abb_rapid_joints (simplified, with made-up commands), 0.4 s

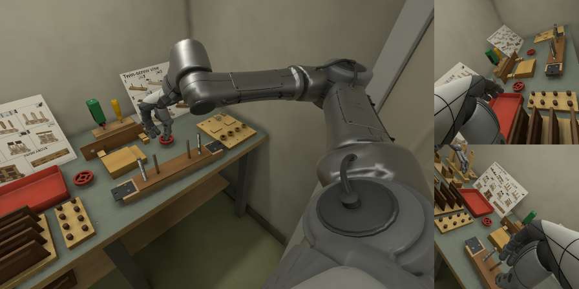R joints 57 77 -47 135 65 -71 54, 574 -240 1120, 0 1 -100, 94 35 0, 21, tips 15 32 135, 25 69 136, 6 69 135, -11 44 71. L joints 60 59 -50 87 97 -57 -16, 737 255 1026, -4 -15 -99, -64 76 -9, 104, tips 7 24 126, 25 -127 126, 6 -126 126, -11 -127 123. Torso joints 768. Base. Head -41 40. Camera 120 -55 1476, 58 -50 -65, -65 -76 0
T_ROB_R: MoveAbsJ [57.0,76.9,-47.2,134.8,64.9,-70.8,53.6], v10, fine, tool0;
T_ROB_R: g_MoveTo 20.8;
T_ROB_R: Set_thumb [15.5,32.1,134.7];
T_ROB_R: Set_index [25.3,69.1,135.7];
T_ROB_R: Set_middle [6.5,69.1,135.3];
T_ROB_R: Set_ring [-10.7,43.7,71.2];
T_ROB_L: MoveAbsJ [60.1,58.7,-50.3,86.6,97.5,-56.7,-15.5], v10, fine, tool0;
T_ROB_L: g_MoveTo 103.7;
T_ROB_L: Set_thumb [7.1,24.2,126.3];
T_ROB_L: Set_index [25.0,-126.6,126.3];
T_ROB_L: Set_middle [6.3,-126.4,126.4];
T_ROB_L: Set_ring [-11.5,-127.1,122.8];
Set_torso [768.0];
Set_base [0.0,0.0,0.0];
Set_head [-40.7,40.1];

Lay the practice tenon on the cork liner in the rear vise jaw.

T_ROB_R: MoveAbsJ [57.0,76.7,-47.3,134.6,64.9,-70.8,53.5], v40, fine, tool0;
T_ROB_R: g_MoveTo 20.7;
T_ROB_R: Set_thumb [15.5,31.6,134.5];
T_ROB_R: Set_index [25.2,69.6,135.5];
T_ROB_L: MoveAbsJ [60.1,58.6,-50.3,86.3,97.5,-56.7,-15.6], v60, fine, tool0;
T_ROB_L: Set_thumb [7.3,24.0,126.4];
T_ROB_L: Set_index [25.0,-127.0,126.2];
T_ROB_L: Set_middle [6.3,-126.2,126.5];
T_ROB_L: Set_ring [-11.5,-127.0,122.9];
Set_base [4.6,6.5,-1.8];
Set_head [-40.6,40.2];
